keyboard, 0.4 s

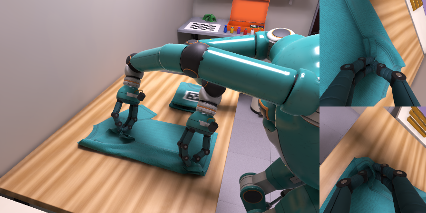R 102 537 607, -29 82 -49, -90 -41 -15, 0, tips 0 -9 145, 12 7 147, -12 7 146. L -121 539 772, -20 81 -55, -76 -48 -44, 0, tips 0 6 146, 12 -6 147, -12 -6 147. Base. Camera 572, 1 50 86, 100 -2 0

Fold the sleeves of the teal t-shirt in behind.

R> z42 thumb 0 -25 3 index 0 24 1 middle 0 23 2 L> z43 thumb 0 39 9 index 0 -35 5 middle 0 -34 6
